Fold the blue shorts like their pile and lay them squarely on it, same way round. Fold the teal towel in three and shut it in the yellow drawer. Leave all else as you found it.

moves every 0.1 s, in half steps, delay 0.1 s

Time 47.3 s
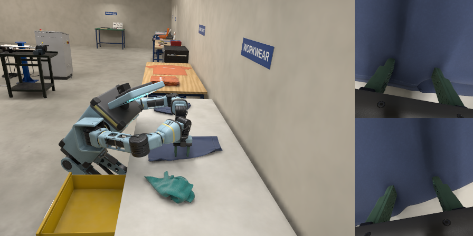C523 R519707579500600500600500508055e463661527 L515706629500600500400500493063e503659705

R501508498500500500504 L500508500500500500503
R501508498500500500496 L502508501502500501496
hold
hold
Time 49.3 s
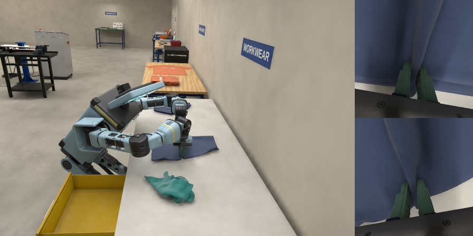C523 R519707579501600500600499508013e463661527 L515705629500600500400500493011e503659705

R500510500499500502494
R500508500499500502495
R500510500499500502495
R500510500500500500495
L499508502
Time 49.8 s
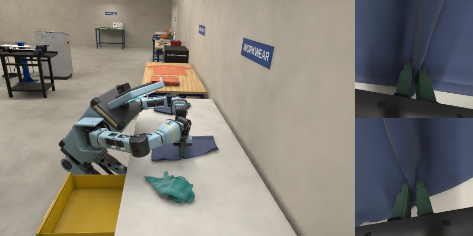C523 R519707579501600500600499508010e463661527 L515705629500600500400500493009e503659705

hold
L500510500
hold
hold
R500508500
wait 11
R500484500 L502486501500500500500
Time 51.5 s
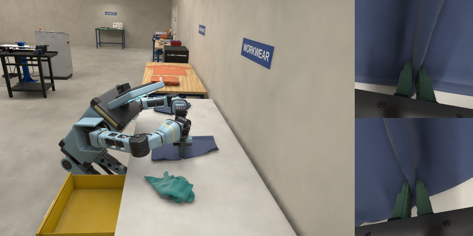C523 R519707579501600500600499508010e463661526 L515705629500600500400500493008e503659705

R501460498500500500500 L502462501
R502444501501500498500 L502446501499500497500
R502442501 L502442501500500496500
R502442501499500497500 L504444500
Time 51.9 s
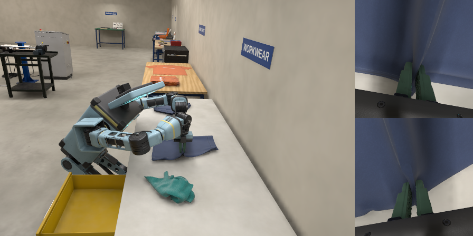C523 R520698579501600500600499508010e463657527 L516697629502600500400502493008e502656704

R503442499500500496500 L504444500501498498500e493468492
R503442499 L503444499500498496500e492466494
R502444501501502498500e495466509 L503444499500500496500e492470494
R504444500501504494500 L512444499501504494500e492472494
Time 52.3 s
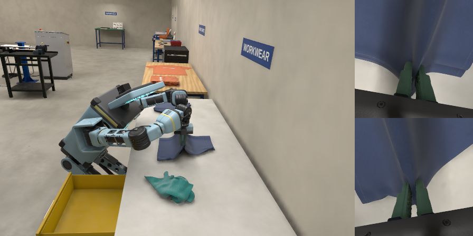C523 R520686579504600500600496508010e462652529 L516685629504600501400504492008e501649703

R508442497500506491500 L519442499500506491500e490468493
R509444496501506489500 L520444497500506491500
R508442497499506488500 L520442497501506489500
R508444497499508488500 L522444498499506488500
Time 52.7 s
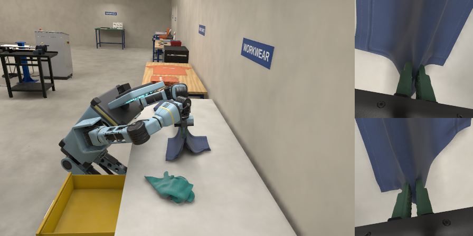C523 R522672578512599500599488503009e461643531 L521671629511599501401511497008e499641700

R508444497501508489500 L522444498499508488500
R508442497500506491500 L522444498501508489500
R509444496500506491500e491466513 L522442496501508489500
R517448493499510488500 L531446493499508488500
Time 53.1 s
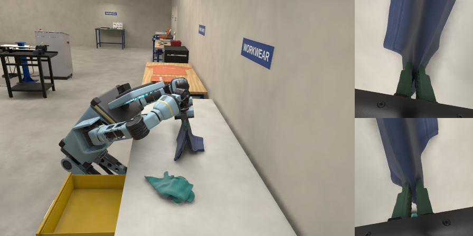C523 R524661578518598500598482498009e460639533 L525660628518598500402518502008e497637697

R523450490498512487500 L542450488498510487500
R527454487498512487500 L549454485498512487500
R529452488498512487500 L550454486498512487500e488476471
R527452487498512487500 L548452487499512486500e486474470
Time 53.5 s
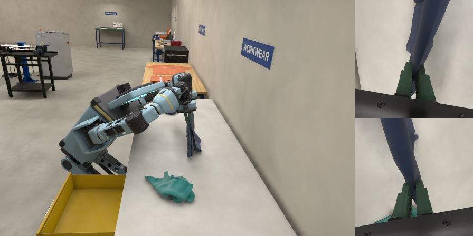C523 R529650576526596497596473490009e458633537 L534649625526596497404527509008e495632692

R526452489498512487500 L548452487499512486500e486478466
R526452489498512487500 L549452485498512487500e486482461
R528454490499512488500 L548452487499512488500e482478457
R529452488498512487500 L548450487499512486500
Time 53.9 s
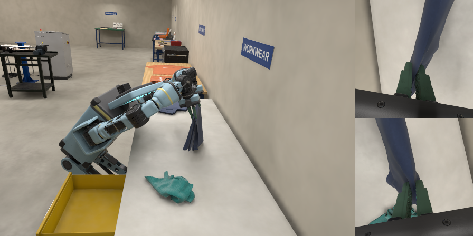C523 R535639573534594492592465482009e458628544 L545639622534594493408535517008e492627684

R524456488498510487500 L543454487498512487500
R514472494 L528472490
R505490498499504497500 L509490496500502496500
hold
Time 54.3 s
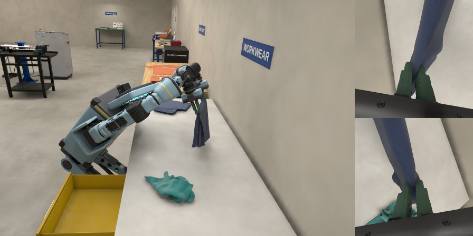C523 R540632571540591489588459478009e458624551 L552631620539591489412541523008e488624674

R500500500500500500500
hold
hold
hold
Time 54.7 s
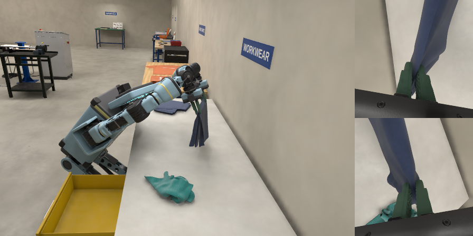C523 R540632571540591489588459477009e458624552 L552631620540591490412542523008e488624675

hold
hold
hold
hold
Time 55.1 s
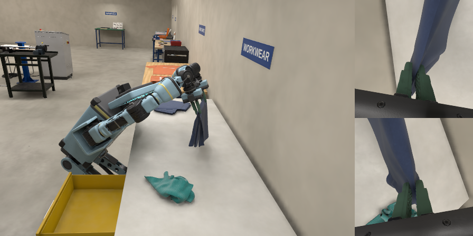C523 R540632571540591489588459477009e458624552 L552631620540591490412542523008e488624675

hold
hold
hold
hold
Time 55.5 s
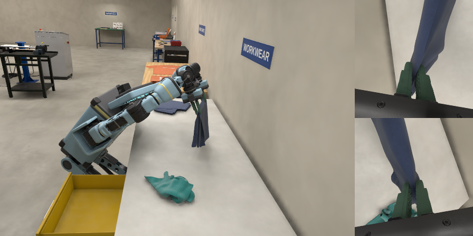C523 R540632571540591489588459477009e458624552 L552631620540591490412542523008e488624675

hold
hold
hold
hold
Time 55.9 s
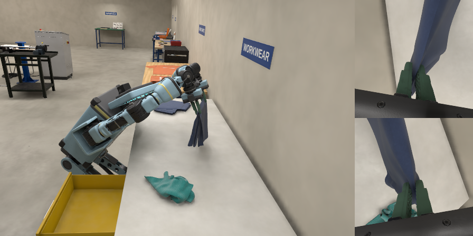C523 R540632571540591489588459477009e458624552 L552631620540591490412542523008e488624675

hold
hold
hold
hold
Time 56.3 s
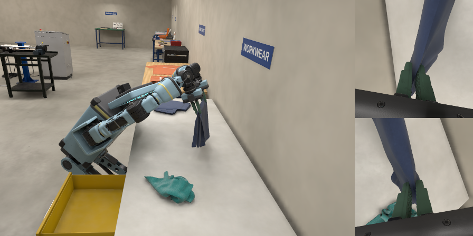C523 R540632571540591489588459477009e458624552 L552631620540591490412542523008e488624675

hold
hold
hold
hold
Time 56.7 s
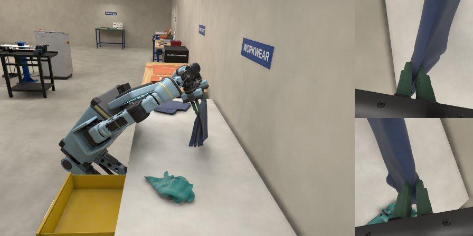C523 R540632571540591489588459477009e458624552 L552631620540591490412542523008e488624675

hold
hold
B499501500
B499503500
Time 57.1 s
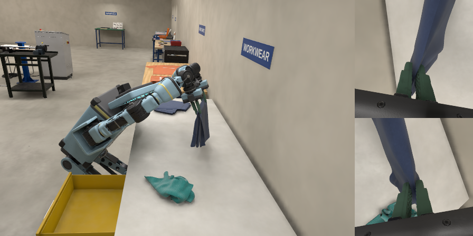C523 R540632571540591489588459477009e458624552 L552631620540591490412542523008e488624675

B498506500
B497509499
B496511499
B496513500
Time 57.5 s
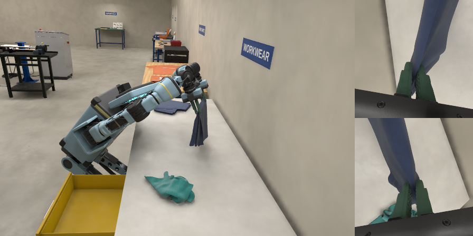C523 R539632574540591489588459477009e458624554 L552631623540591490412542523008e488624677

B495516500
B494519499
B493521499
B492523499
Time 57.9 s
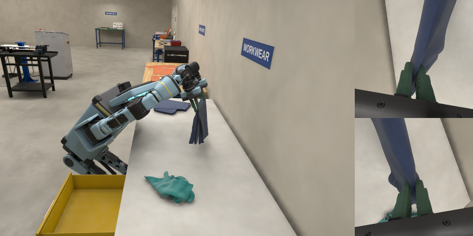C523 R539632582540591489588459477009e457624561 L551631630540591490412542523008e487624684

B491525499
B490527499
R499498502 B490529499
B490531499
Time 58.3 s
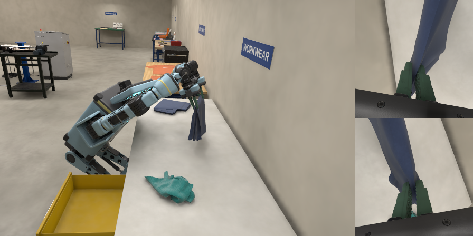C523 R537632595540591489588459477009e455624576 L550631643540591489412542523008e486624698

B489533499
B488534499
B488535499
B488536499
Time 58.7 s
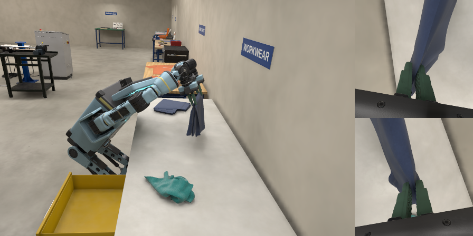C523 R536632608540591489588459476009e454624587 L549631656540591489412542524008e485624710

B488537499
B487538499
B487539498
B487540498
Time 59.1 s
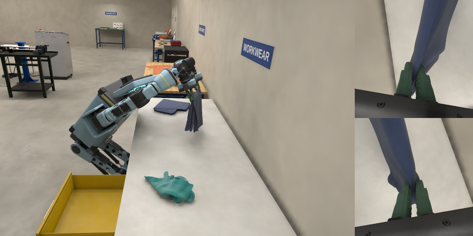C523 R534632625540591489588459476009e452624604 L547631673540591489412542524008e484624726

B486540499
B486540499
B487540499
B487539498
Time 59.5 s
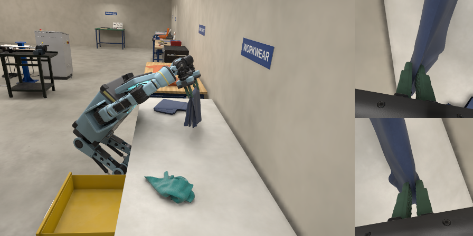C523 R533632643540591488588459476009e451624622 L546631691540591489412542524008e483624744

L502500501 B487539499
B487538499
B487538499
B487537498
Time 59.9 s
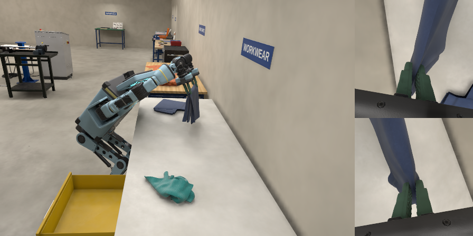C523 R531632660540591488588459475009e449624640 L545631708540591489413542525008e482624762

B488536498
B489534499
B489533499
B489531499
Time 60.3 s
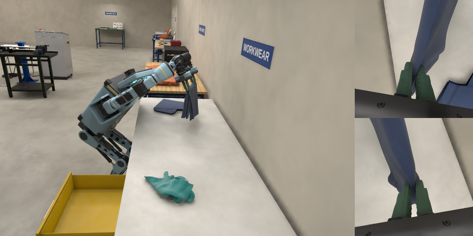C523 R530632676540591488588459475009e448624656 L544631724540591489413542525008e481624778

B490529499
B491528499
B491526499
B492523499
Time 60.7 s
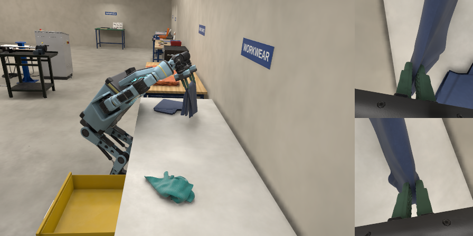C523 R529632688540591488587459475009e447624670 L543631737540591488413542525008e480624792

B493521500
B493519500
B494517499
B495514499
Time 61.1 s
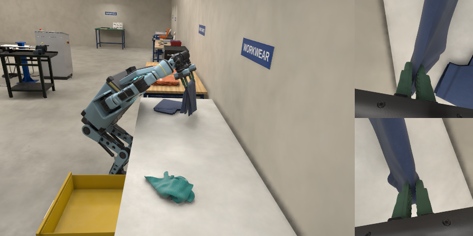C523 R528632698540591488587459475009e446624680 L542631746540591488413542525008e480624801

B496512500
B497509500
B498506500
B499504500
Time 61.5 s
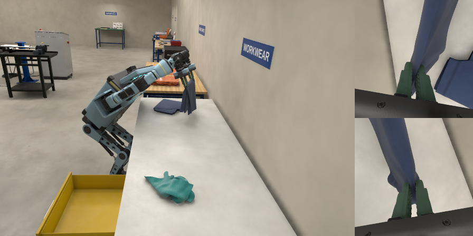C523 R528632703540591488587459475009e445624685 L542631751540591488413542526008e479624807

hold
hold
B499501500
B499502500
